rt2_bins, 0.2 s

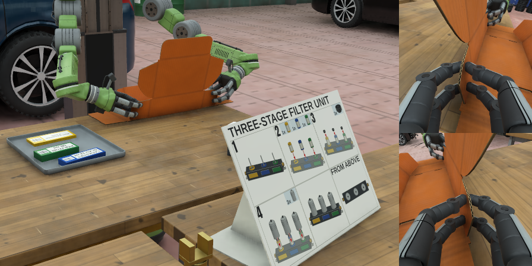R 555 -163 48, 22 90 -37, 96 -27 -8, 0, tips 19 -3 146, 18 9 147, -18 7 145, -18 -6 145. L 553 170 47, 24 -90 -37, -95 -29 8, 0, tips 19 4 144, 18 -8 146, -18 -5 145, -18 7 145. Base. Camera 2145 -1054 602, -76 56 -33, 58 81 3

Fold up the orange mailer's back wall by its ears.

0 133 128 126 127 82 145 255 128 128 128 128 128 128 128 128 128 128 128 128 133 128 126 131 82 109 255 128 128 128 128 128 128 128 128 128 128 128 128 128 128 128
